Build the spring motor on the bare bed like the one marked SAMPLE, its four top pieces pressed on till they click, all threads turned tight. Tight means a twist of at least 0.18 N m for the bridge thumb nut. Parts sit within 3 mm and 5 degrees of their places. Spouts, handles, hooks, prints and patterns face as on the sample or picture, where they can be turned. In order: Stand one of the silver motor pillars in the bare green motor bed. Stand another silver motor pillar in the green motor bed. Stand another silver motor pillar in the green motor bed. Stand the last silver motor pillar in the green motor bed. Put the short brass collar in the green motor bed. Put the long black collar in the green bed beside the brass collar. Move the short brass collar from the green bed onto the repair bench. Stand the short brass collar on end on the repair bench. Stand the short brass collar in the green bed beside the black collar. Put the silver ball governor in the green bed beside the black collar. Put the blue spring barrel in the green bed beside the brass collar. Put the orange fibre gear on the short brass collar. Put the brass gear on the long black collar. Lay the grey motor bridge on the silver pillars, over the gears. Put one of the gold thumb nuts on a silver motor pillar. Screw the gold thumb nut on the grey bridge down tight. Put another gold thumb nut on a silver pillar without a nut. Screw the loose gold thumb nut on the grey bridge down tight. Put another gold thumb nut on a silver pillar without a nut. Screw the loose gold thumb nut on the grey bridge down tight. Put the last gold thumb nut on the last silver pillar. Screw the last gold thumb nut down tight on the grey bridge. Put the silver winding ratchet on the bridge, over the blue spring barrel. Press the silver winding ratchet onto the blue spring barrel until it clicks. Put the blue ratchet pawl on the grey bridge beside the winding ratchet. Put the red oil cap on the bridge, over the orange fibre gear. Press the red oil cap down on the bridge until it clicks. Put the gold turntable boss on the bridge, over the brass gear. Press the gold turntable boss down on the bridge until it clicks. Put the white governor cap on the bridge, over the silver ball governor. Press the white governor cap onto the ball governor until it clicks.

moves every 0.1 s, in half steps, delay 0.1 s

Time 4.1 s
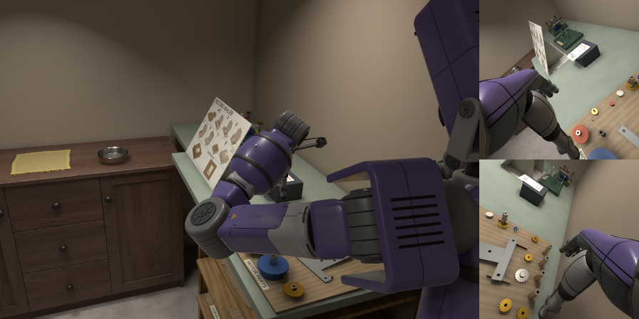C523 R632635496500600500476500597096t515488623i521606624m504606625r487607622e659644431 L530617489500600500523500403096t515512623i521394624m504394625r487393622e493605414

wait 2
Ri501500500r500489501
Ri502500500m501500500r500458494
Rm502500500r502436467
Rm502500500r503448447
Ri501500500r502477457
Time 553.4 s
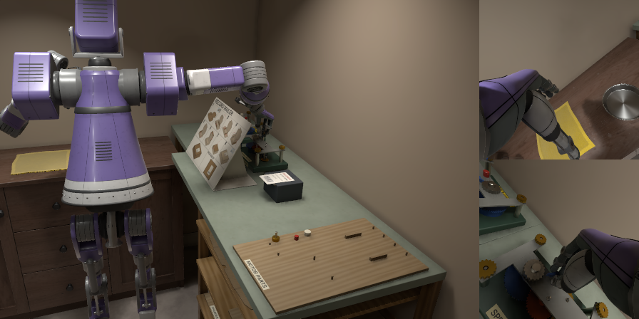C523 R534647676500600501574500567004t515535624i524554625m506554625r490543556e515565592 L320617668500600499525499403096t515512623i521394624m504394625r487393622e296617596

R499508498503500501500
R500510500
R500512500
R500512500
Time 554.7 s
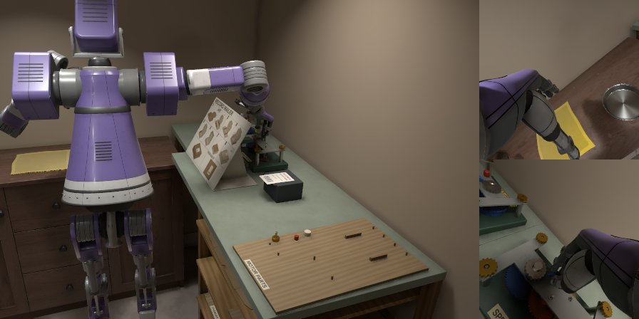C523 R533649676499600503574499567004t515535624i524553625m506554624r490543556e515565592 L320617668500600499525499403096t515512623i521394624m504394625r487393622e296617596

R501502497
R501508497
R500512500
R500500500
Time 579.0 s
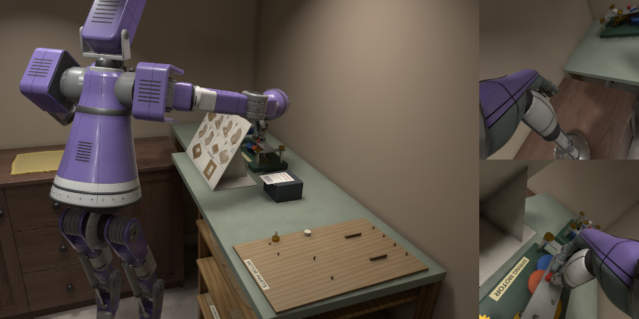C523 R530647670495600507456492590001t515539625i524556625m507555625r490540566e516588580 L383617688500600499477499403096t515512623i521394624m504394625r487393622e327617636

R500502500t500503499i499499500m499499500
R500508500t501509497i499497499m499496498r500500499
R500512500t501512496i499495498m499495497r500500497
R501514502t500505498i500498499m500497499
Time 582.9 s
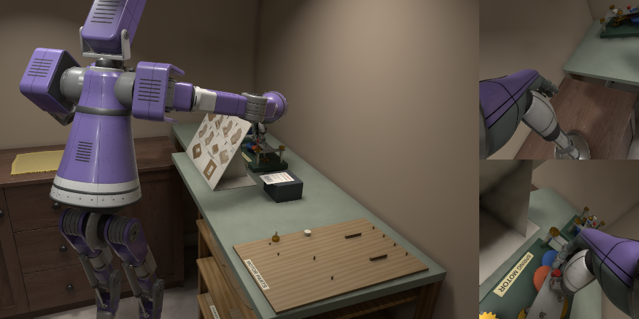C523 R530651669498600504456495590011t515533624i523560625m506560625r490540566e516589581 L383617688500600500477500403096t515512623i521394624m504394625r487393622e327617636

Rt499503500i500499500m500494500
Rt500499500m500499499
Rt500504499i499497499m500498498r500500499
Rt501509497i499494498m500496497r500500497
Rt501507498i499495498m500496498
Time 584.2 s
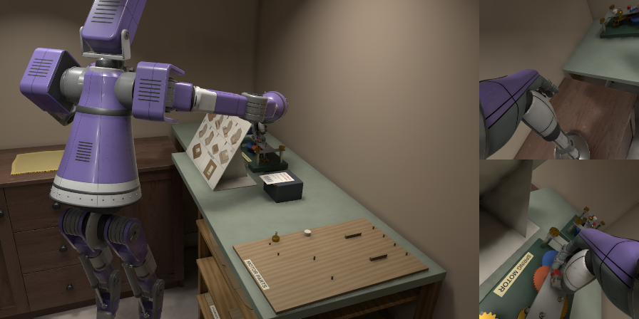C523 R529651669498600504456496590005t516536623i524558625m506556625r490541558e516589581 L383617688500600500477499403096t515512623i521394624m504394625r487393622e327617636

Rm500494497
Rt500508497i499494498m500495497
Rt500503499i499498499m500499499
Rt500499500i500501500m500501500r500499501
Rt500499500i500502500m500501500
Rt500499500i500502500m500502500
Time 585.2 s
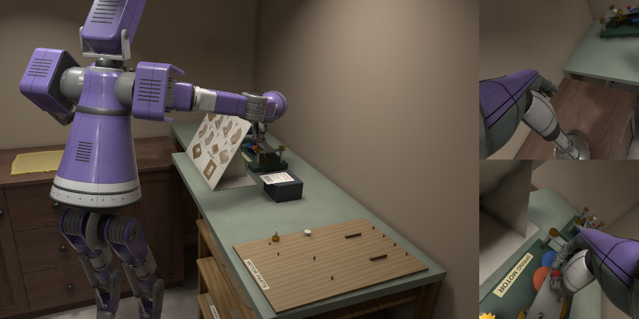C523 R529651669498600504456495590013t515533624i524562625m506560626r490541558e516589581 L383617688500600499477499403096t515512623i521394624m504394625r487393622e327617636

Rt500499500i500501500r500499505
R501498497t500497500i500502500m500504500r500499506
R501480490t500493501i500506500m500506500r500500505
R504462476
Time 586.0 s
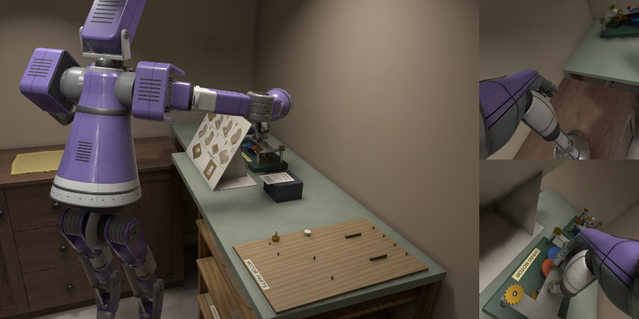C523 R532645654499600503456497590027t515526625i524568625m506568625r490540566e520585568 L383617688500600499477499403096t515512623i521394624m504394625r487393622e327617636

R526502362498500501500
R525502365497500499500
R524502363496500500500
R521502365e485458411
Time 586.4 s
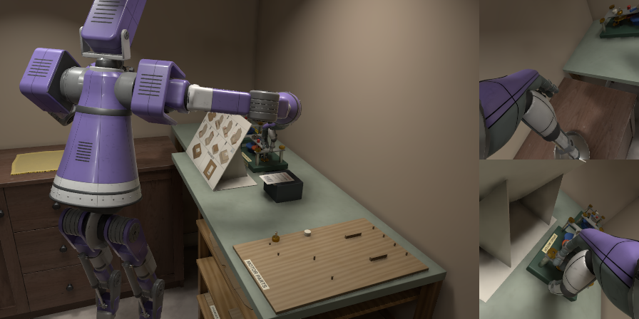C523 R538645626500600502456498590027t515526625i524568625m506568625r490540566e522578543 L383617688500600499477499403096t515512623i521394624m504394625r487393622e327617636

R520502361e476458411
R515502364497500499500e471466415
R512504359e466466418
R507500362
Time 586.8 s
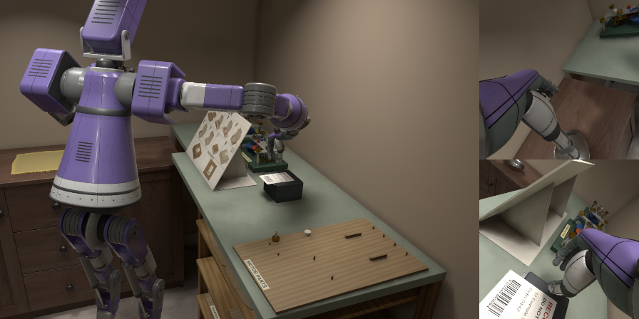C523 R541645598500600501457499590027t515526625i524568625m506568625r490540566e517569525 L383617688500600500477499403096t515512623i521394624m504394625r487393622e327617636

R502504362
R501502363498498501500
R497502366
R494502360e447500432
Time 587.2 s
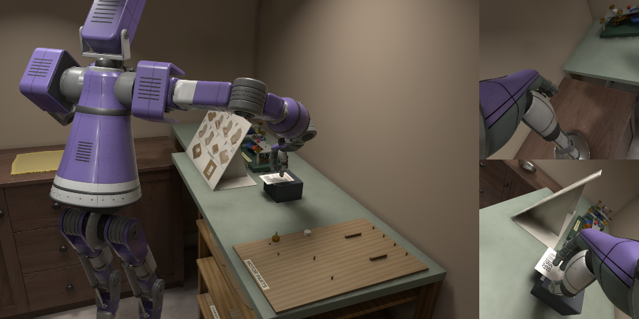C523 R542646569500600500456500590027t515526625i524568625m506568625r490540566e509563509 L383617688500600499477499403096t515512623i521394624m504394625r487393622e327617636

R490500365e444506436
R486502363
R485502361
R486502366
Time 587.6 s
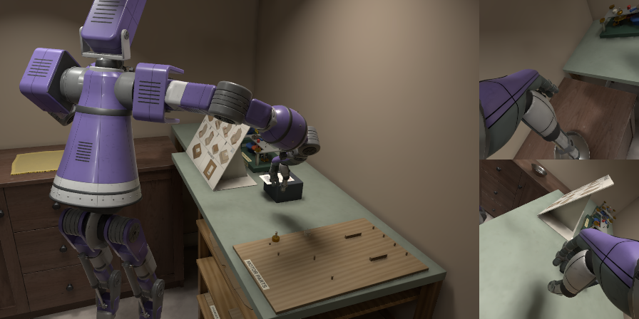C523 R540646541500600501456499590027t515526625i524568625m506568625r490540566e497564496 L383617688500600499477499403096t515512623i521394624m504394625r487393622e327617636

R484506367
R485512368e468510475
R488532397
R493552431
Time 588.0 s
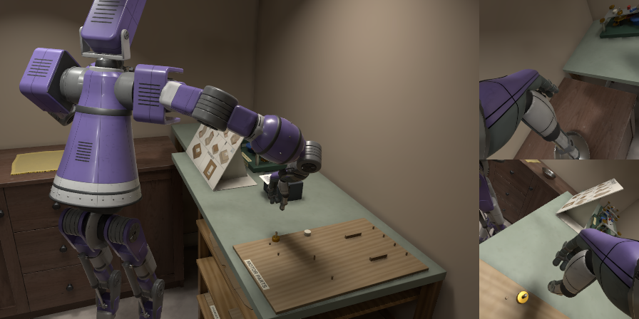C523 R537648514500600501456499590027t515525625i524568625m506568625r490540566e488566488 L383617688500600500477500403096t515512623i521394624m504394625r487393622e327617636

R497560464
R499550487
R501528497
hold
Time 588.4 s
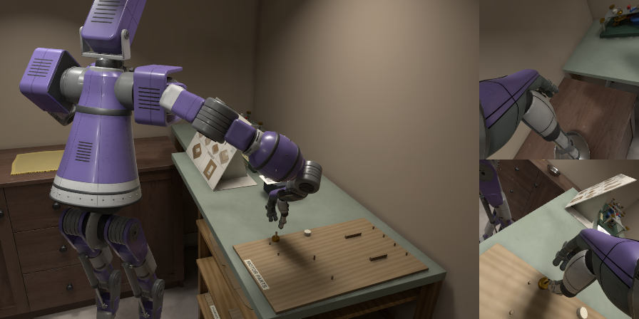C523 R536659507500600500456499590027t515525625i524568625m506568625r490540566e488573487 L383617688500600499477499403096t515512623i521394624m504394625r487393622e327617636

R501500502
hold
hold
R500500500
R500510500
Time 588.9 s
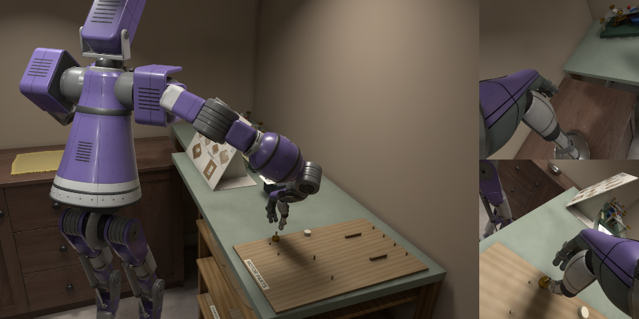C523 R536659508500600500456500590027t515525625i524568625m506568625r490540566e489574488 L383617688500600499477499403096t515512623i521394624m504394625r487393622e327617636

R503528501
R504542502
R503546501
R502544499499500498500
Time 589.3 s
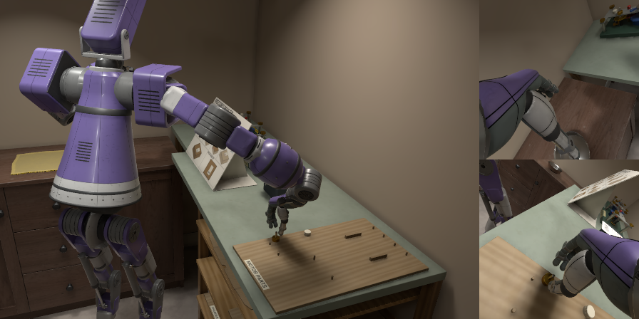C523 R536665508500600500456500590027t515525625i524568625m506568625r490540566e490577489 L383617688500600499477499403096t515512623i521394624m504394625r487393622e327617636

R502542499e500540504
R500530500
hold
hold
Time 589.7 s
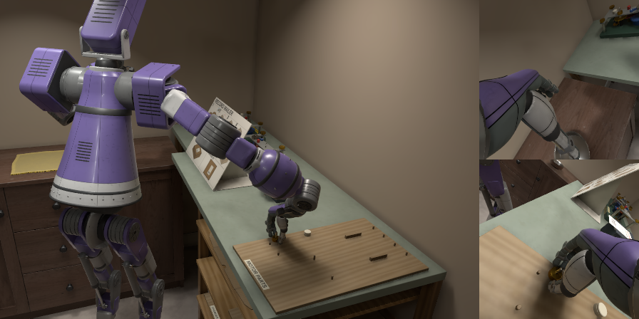C523 R537672508500600500456500590027t515525625i524568625m506568625r490540566e490585490 L383617688500600500477500403096t515512623i521394624m504394625r487393622e327617636

R500500500t500505500i500497500m500497500
Rt500507500i500495500m500495500
Rt500507500i500495500m500495500
Rt500507500i500495500m500494500
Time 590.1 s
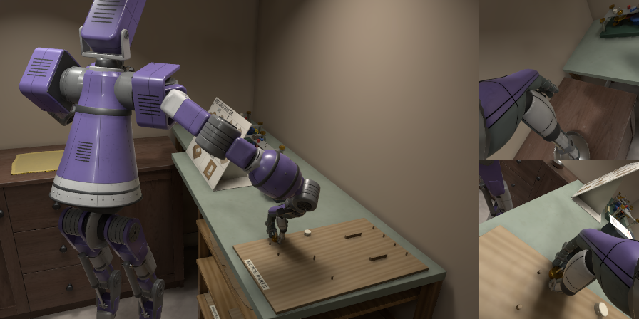C523 R537672508500600500456500590020t515530625i524565625m506565626r490540566e490585490 L383617688500600499477499403096t515512623i521394624m504394625r487393622e327617636

Rt500503499i499499500m500499500
Rt500508497i499497499m500497498r500500499
Rt501514495i499495498m500495497r500500497
Ri499494498
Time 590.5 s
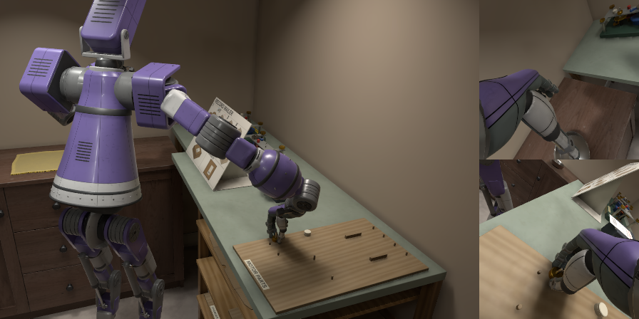C523 R537672508500600500456500590017t515531625i524564626m506564625r490540565e490585490 L383617688500600499477499403096t515512623i521394624m504394625r487393622e327617636

Rr500500497
Ri499493498m499494498r500500497
hold
Rr500500497
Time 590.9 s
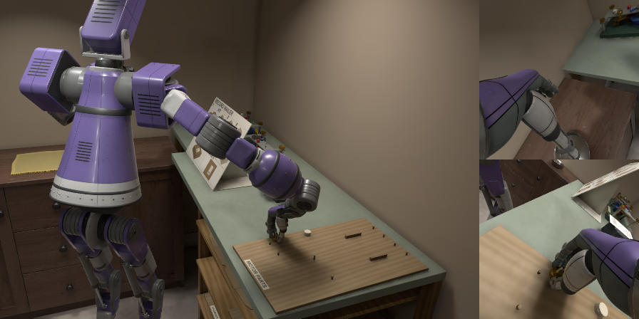C523 R537672508500600500456500590016t515532624i524564625m506563625r490540561e490585490 L383617688500600500477499403096t515512623i521394624m504394625r487393622e327617636

hold
R500496500m500495498r500501497
R500476500
R501450502
R500420512r500501499
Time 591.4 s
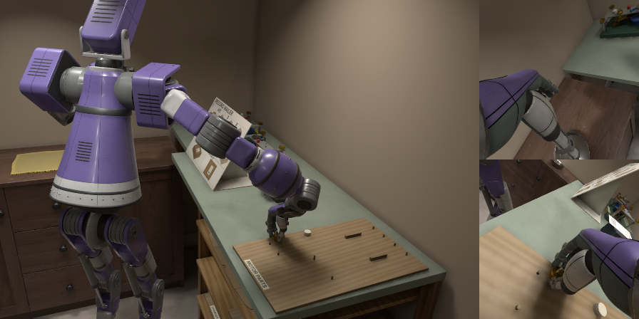C523 R537671508500600500456500590016t515532624i524564625m506563625r490541558e490584489 L383617688500600499477499403096t515512623i521394624m504394625r487393622e327617636

R499400529
R500408568500502500500t501513496m500494498r500501499e492432495
R501434605501504502500i499492498r500501499e507446507
R503462632501504502500e523466519
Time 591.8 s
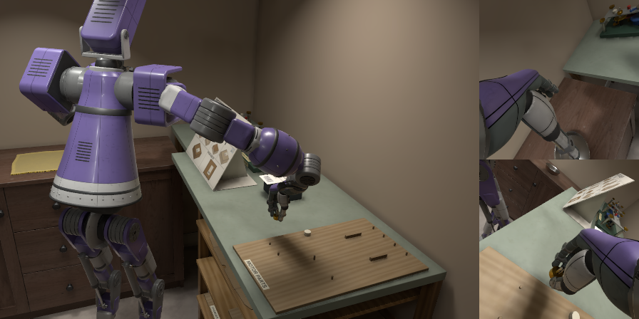C523 R537653514501600499456501590016t515532624i524564625m506563625r490542557e487571487 L383617688500600500477500403096t515512623i521394624m504394625r487393622e327617636

R503480634501504502500e531482523
R502490642502504499500e540488532
R502490637502506499500
R501490640
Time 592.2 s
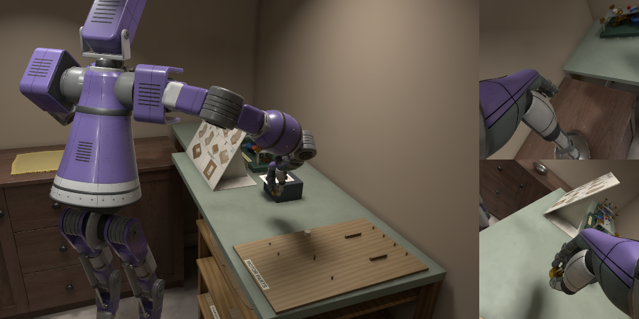C523 R537647541500600499459501591016t515532624i524564625m506563625r490543556e493565492 L383617688500600500477499403096t515512623i521394624m504394625r487393622e327617636

R503490639503504501500
R502490642502506499500
R503490639
R501488640500504500500
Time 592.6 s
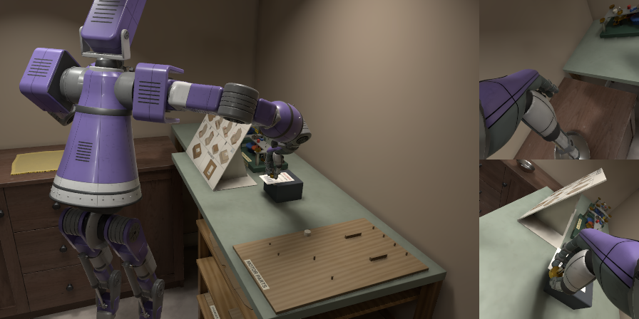C523 R537645570500600499462501593016t515532624i524564625m506563625r490543556e504565502 L383617688500600499477499403096t515512623i521394624m504394625r487393622e327617636

R503488639502504499500
R503490639502506499500
R502490637
R502490637502504499500
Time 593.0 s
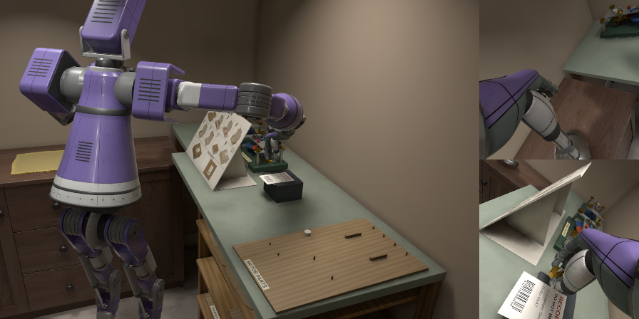C523 R538643598500600499465501594016t515532624i524564625m506563625r490543556e515568519 L383617688500600500477499403096t515512623i521394624m504394625r487393622e327617636

R502488642502504499500
R501488640500506500500
R503488639500506500500
R504490636502506499500
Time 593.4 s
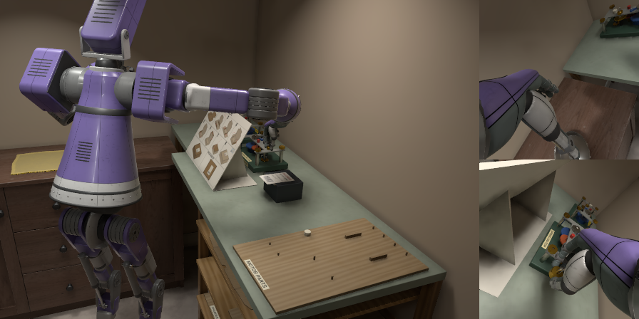C523 R538641627500600499468501595016t515532624i524564625m506563625r490543556e522575540 L383617688500600500477500403096t515512623i521394624m504394625r487393622e327617636

R503492634
R502500630502504499500
R503510613501504497500e478518617
R502528572e481514580
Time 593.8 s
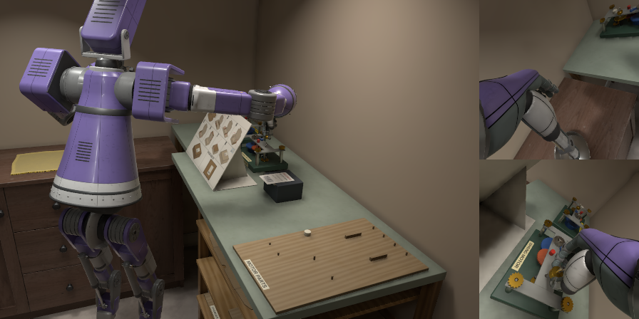C523 R538640655499600500471500596015t515532624i524564625m506563625r490543556e521583565 L383617688500600500477500403096t515512623i521394624m504394625r487393622e327617636

R503536531
R503534505
R503518501
hold
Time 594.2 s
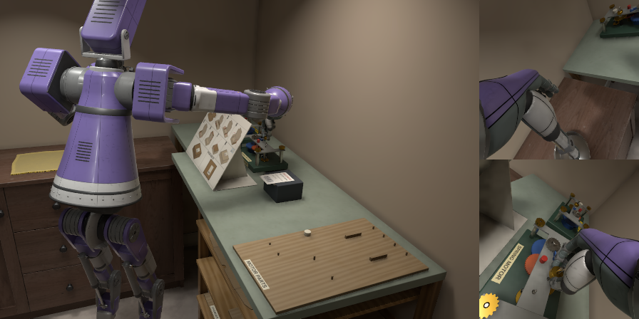C523 R538645664500600499472501596015t515532624i524564625m506563625r490543556e518586577 L383617688500600499477499403096t515512623i521394624m504394625r487393622e327617636

hold
hold
hold
hold
R501504497499500503500
